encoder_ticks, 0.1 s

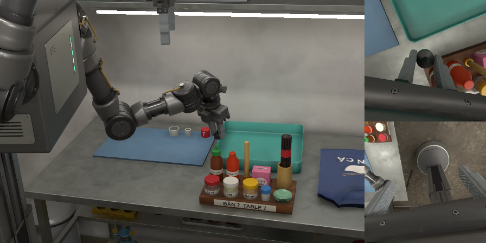R joints 157 -5 -119 99 -37 60 -154, 385 33 657, 0 0 -100, 0 -100 0, 110. L joints 11 14 15 97 15 -99 16, 484 496 159, 16 19 -97, 74 -68 -1, 29. Torso joints 923. Base. Camera 531 -1203 1004, -9 90 -42, 100 8 -5
3836,1992,696,3173,1622,2734,297,110,2174,2206,2223,3148,2223,917,2225,29,923,0,0,2048

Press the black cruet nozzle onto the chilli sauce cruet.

3836,1992,696,3173,1622,2733,298,110,2199,2205,2129,3159,2221,892,2284,19,923,0,0,2048
